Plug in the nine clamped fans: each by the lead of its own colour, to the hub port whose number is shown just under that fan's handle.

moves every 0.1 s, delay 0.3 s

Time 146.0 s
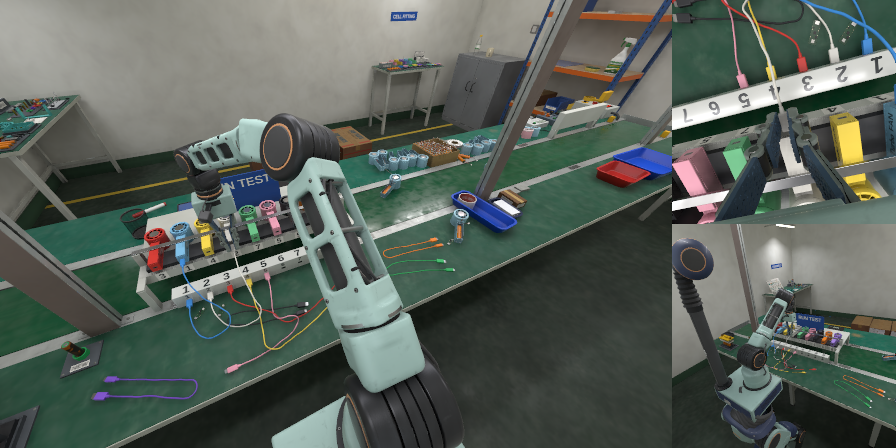C542 R415642383503600496409502459012e481546338

hold
hold
hold
hold
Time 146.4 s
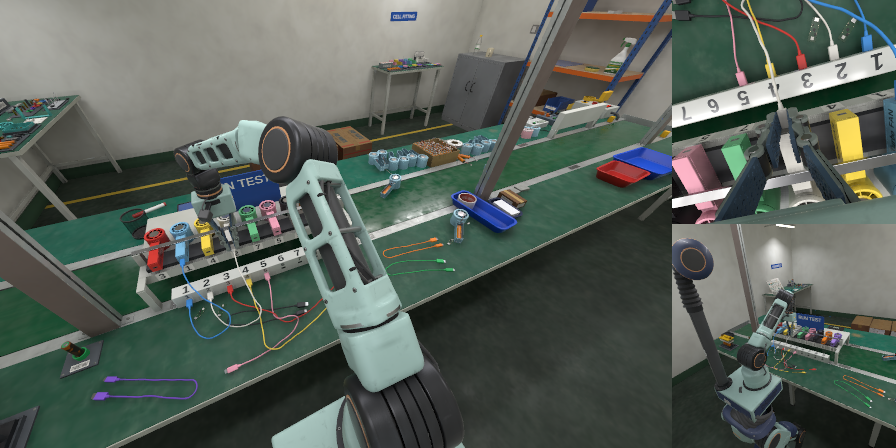C542 R415642383503600496409502459011e481546338

hold
R500500500
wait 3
R500500500500500500512
hold
hold
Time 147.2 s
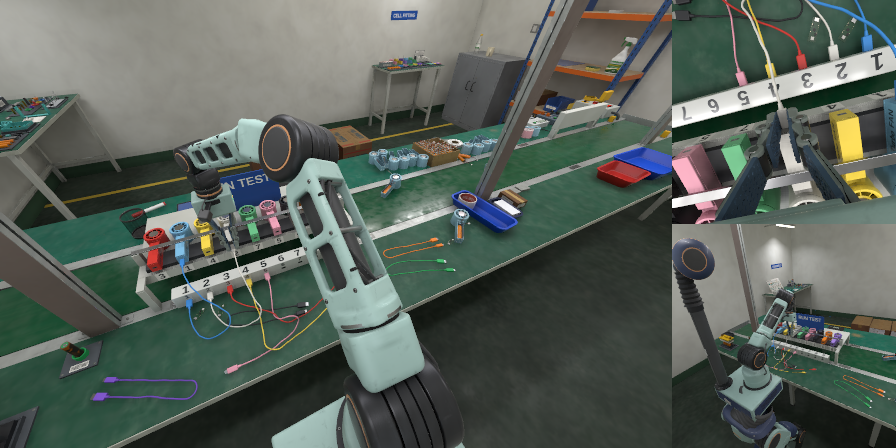C542 R415642383504600496409502459011e481546337

hold
hold
R500496499
R501491498
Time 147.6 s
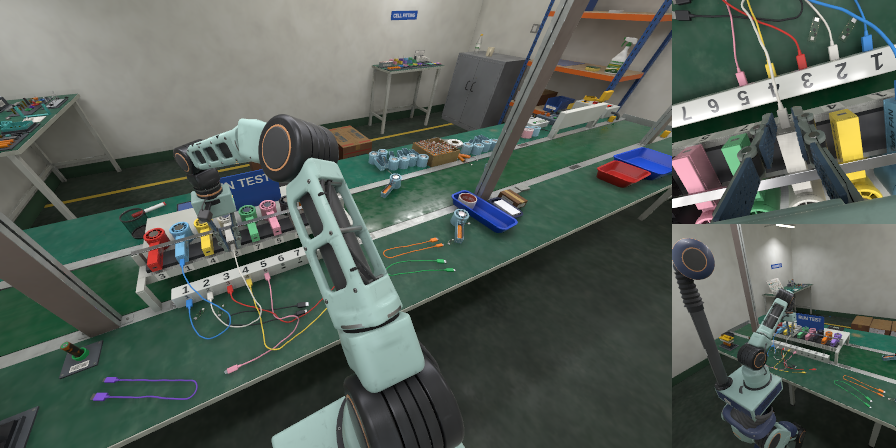C542 R415642383504600496409502459023e481546337

R504484497500501500500
R510481495500503500500
R521484492500508500500
R533490489500513500500
R546498487500517500500
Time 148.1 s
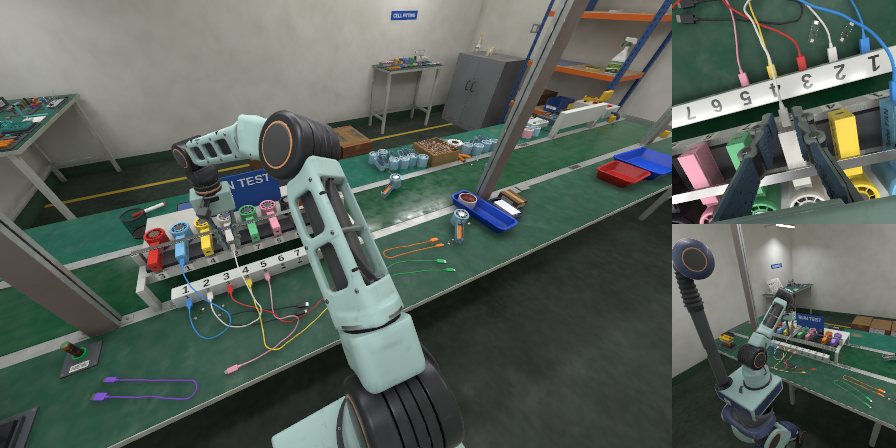C542 R416638382504600496409502459023e482543336

R554506485500520500500
R558513484500523500500
R558517483501524500500
R557522484501523500500e525482482
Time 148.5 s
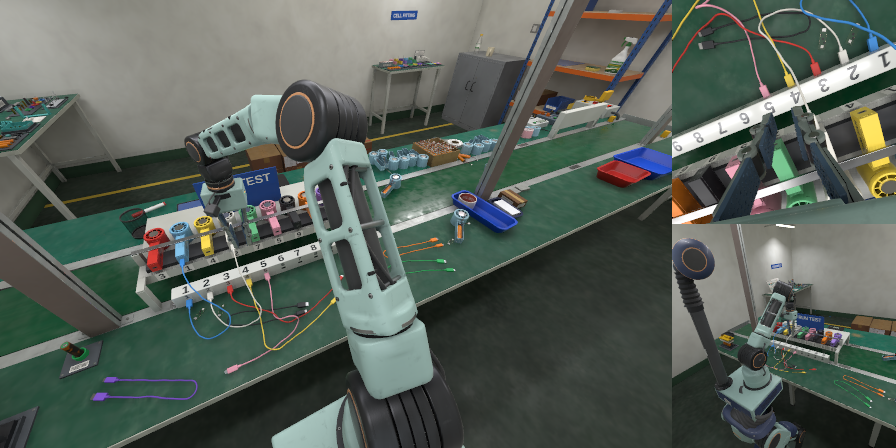C542 R430634378503600497403502476023e492532330

R555524484500522500500
R555526485500523500500
R555526484500523499500
R555526484500523499500
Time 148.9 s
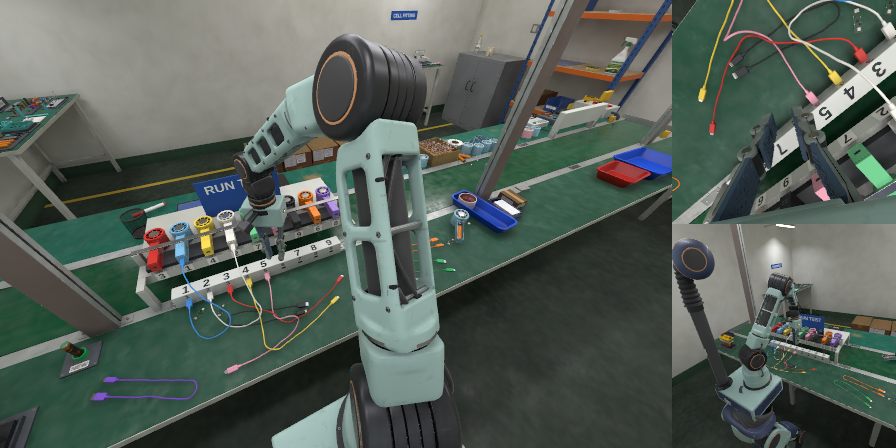C542 R455641371500600498401501511023e505521320

R553525486501522499500
R548523487501520499500
R539519489501516499500
R527513493500511499500
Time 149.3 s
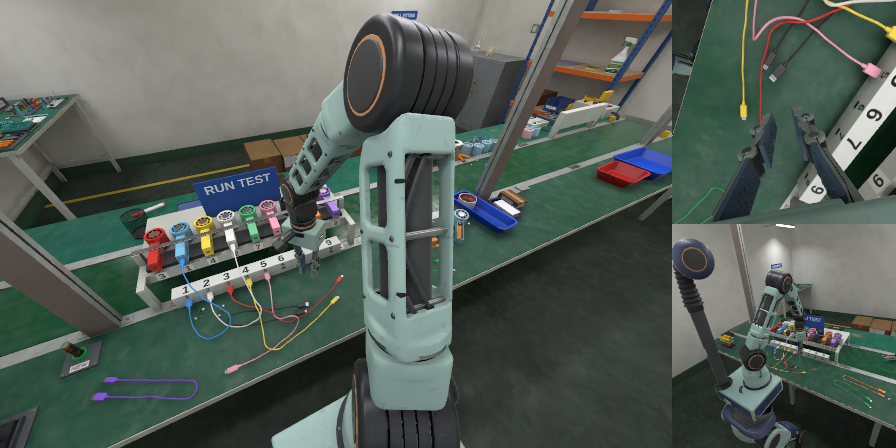C542 R478652364500600498410500544023e511518315

R516507496500507499500
R507503498
hold
hold
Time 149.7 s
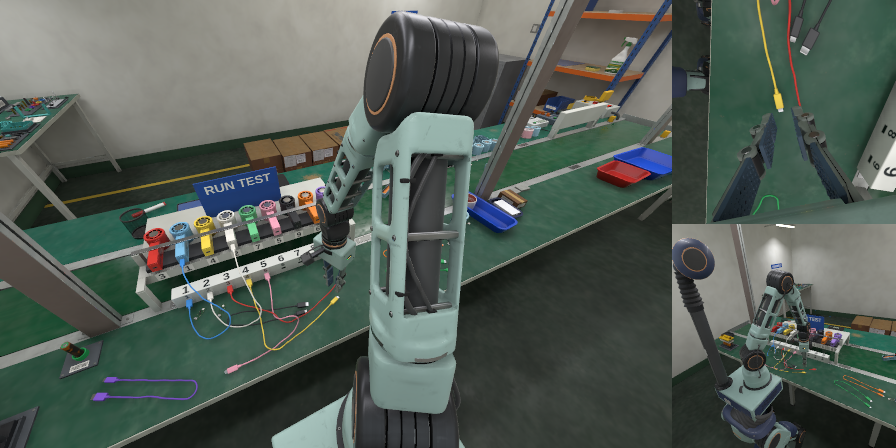C542 R495661359500600500424500564023e515517315

R499504499
R497510497
R494517495500501500500
R492522494
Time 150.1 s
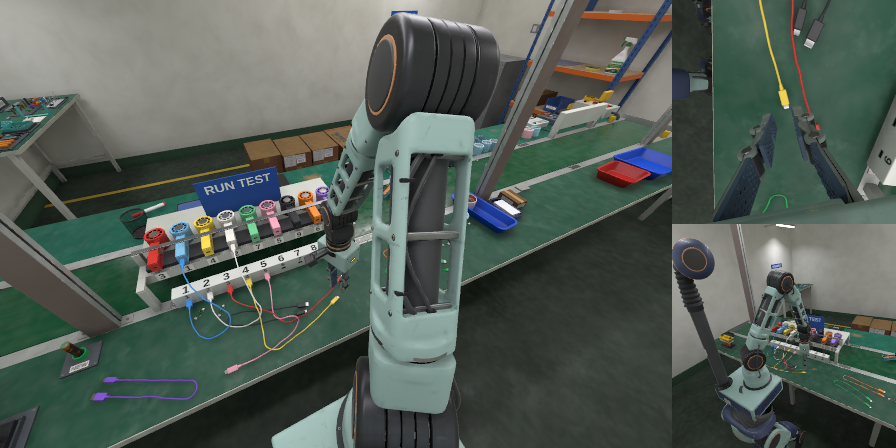C542 R497662358500600500425500567023e515517315

R493522494
R494520495
R497515497
R499511499
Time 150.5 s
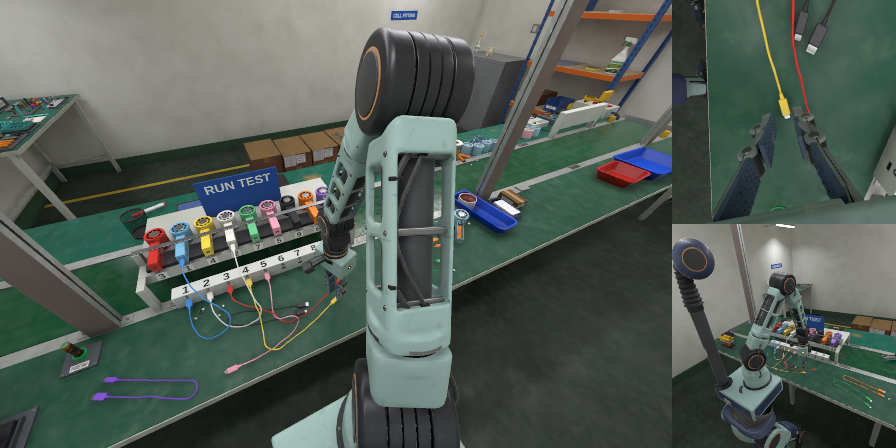C542 R495668356500600500426500567023e512521320

R500507500
R500505500
R500502500
hold
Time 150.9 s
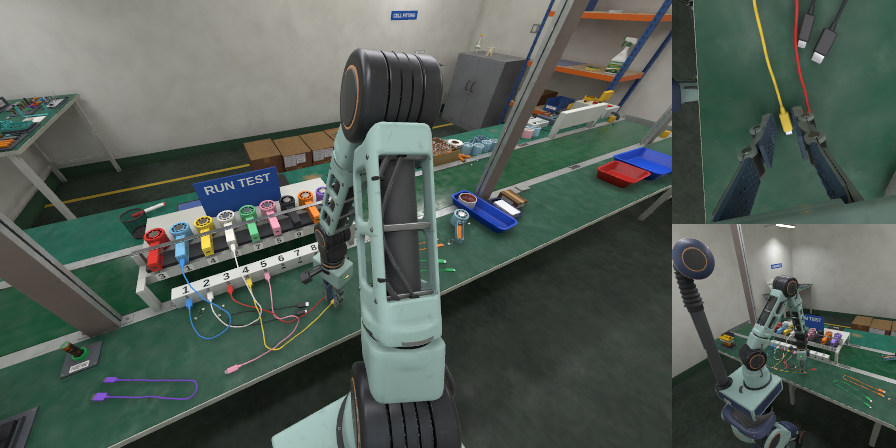C542 R494675355500600500426500567023e509524325

R500499500500501500476
Re504500500
hold
hold
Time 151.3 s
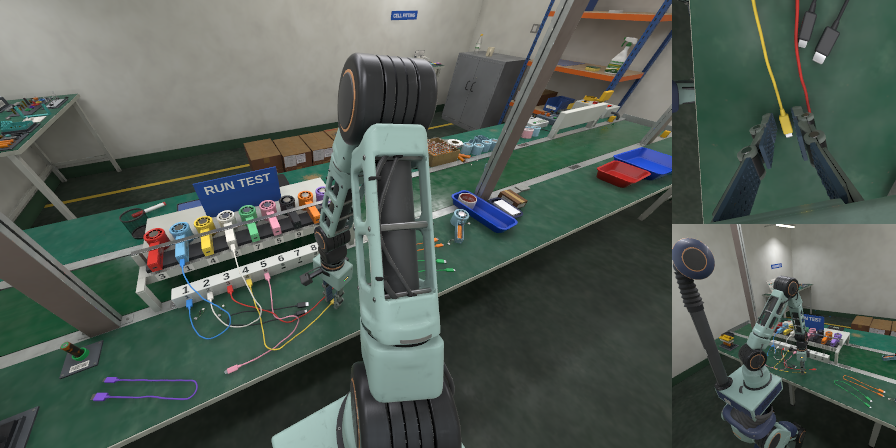C542 R493677355500600500426500567023e508525326

hold
hold
hold
hold
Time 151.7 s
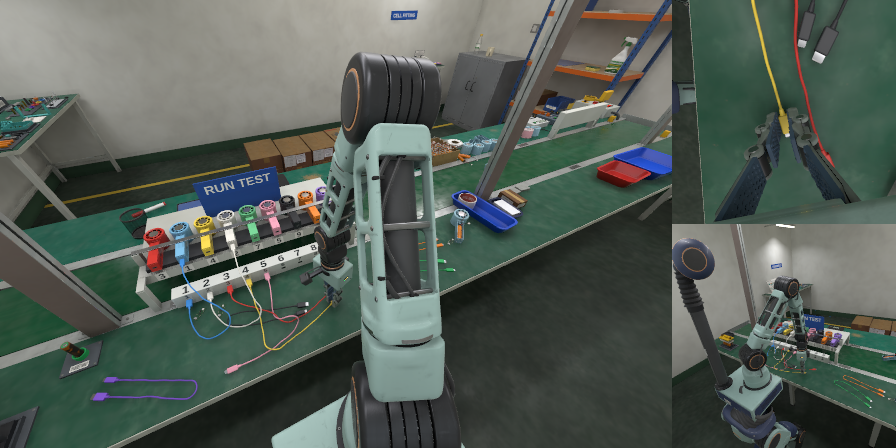C542 R493676355500600500426500568011e509525326

R499497501
R498493502500499500500
R495485504500498500500
R491476505500496500500
R486465506500492500500
R483458506500488500500
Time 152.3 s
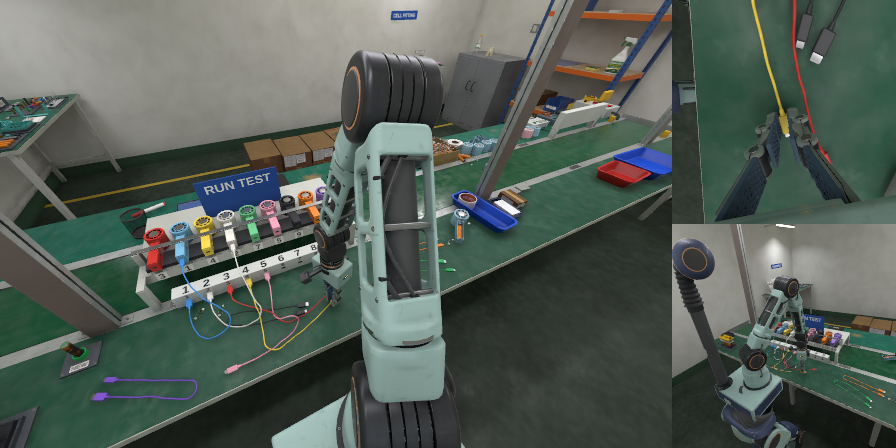C542 R493675355500600500426500567011e509524325

R480453508500485500500
R478452508500484500500
R474456510500483500500
R469463511500483500500
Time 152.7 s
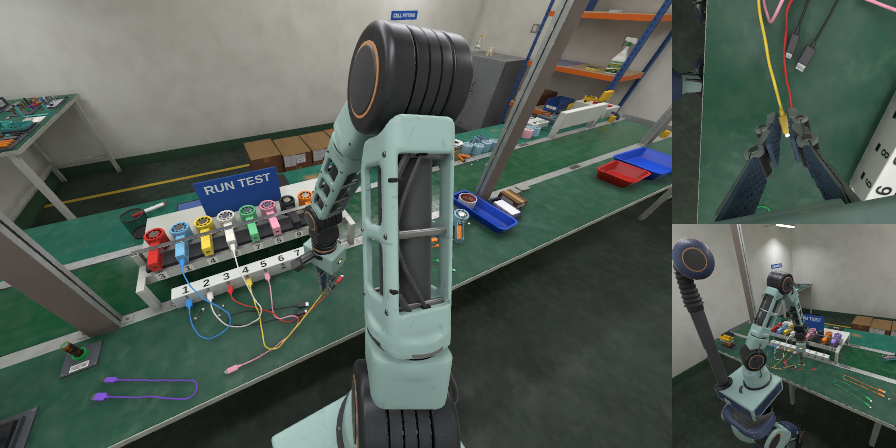C542 R488661358501600501419500558011e511518315

R462474513500483500500
R456484512500483501500e493507514
R450492508500483501500e489510519
R446495504500483500500e484511519
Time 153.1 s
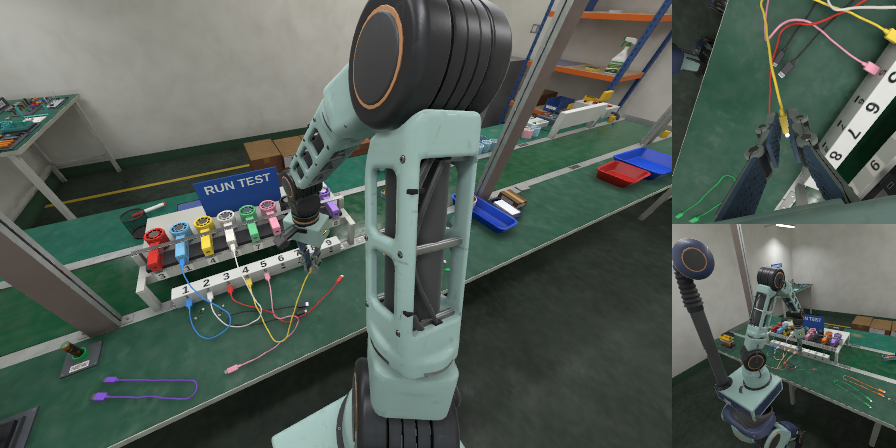C542 R476641362501600501407500536011e511513306

R445496497501483500500e481511515
R445496492501483501500
R445497489501483501500
R444499489500483501500
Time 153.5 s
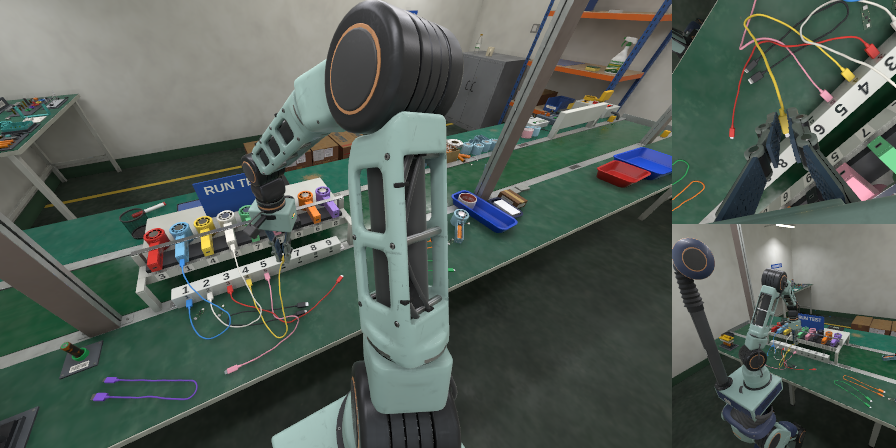C542 R456637366501600501401501512011e506517313

R444501489500483501500
R445501489501483501500
R450504493501485501500
R456507500500487501500e475523515
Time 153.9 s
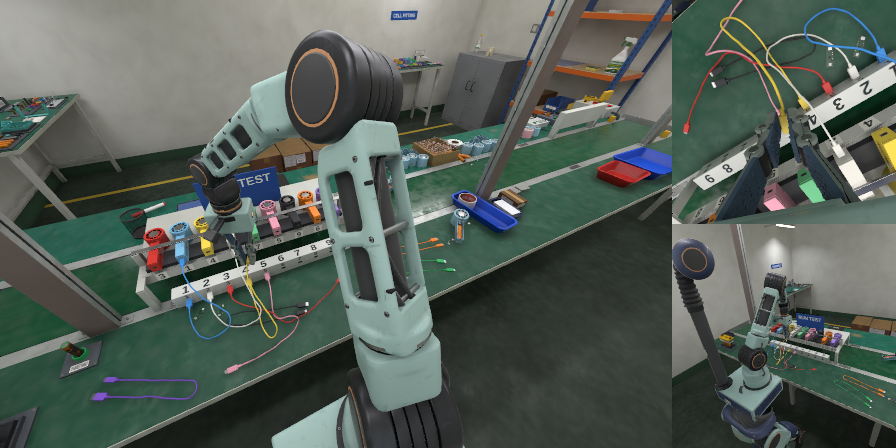C542 R432635362500600502401500486011e496522319

R467511511500491501500e480525517
R475513519500494501500
R484512522501497501500
R491509521
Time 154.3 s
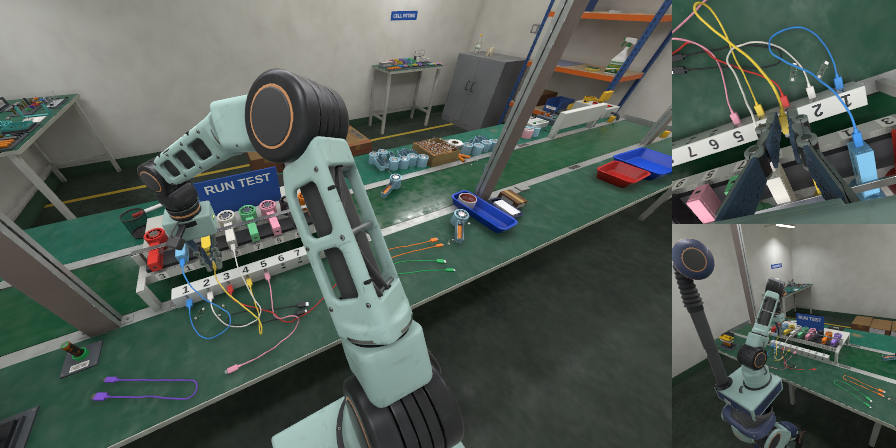C542 R410637360500600502407500464011e483531325

R496505514
R498503508
hold
hold
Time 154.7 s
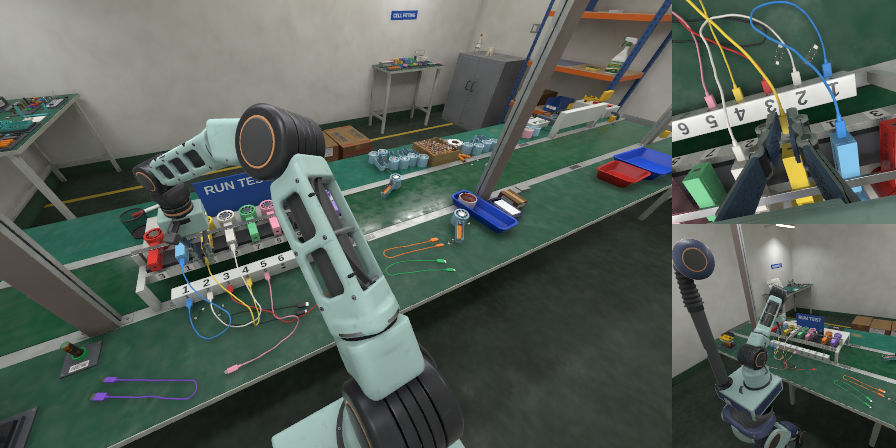C542 R402642368499600502409500458011e476541330

hold
hold
R499500502499500500500
R498499504
R498500506499500499500
